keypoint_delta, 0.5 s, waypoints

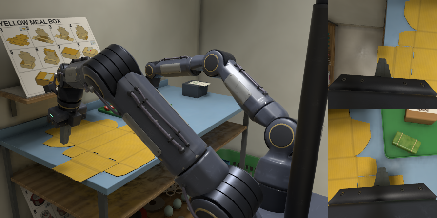R -99 468 1367, -30 93 22, 59 0 80, 0. L -311 410 941, -24 95 18, 59 0 81, 0. Base. Camera 1346, 0 31 95, 100 -1 0

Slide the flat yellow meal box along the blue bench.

R500500500497500497503500504 L476559588489495514484495507 B500500500
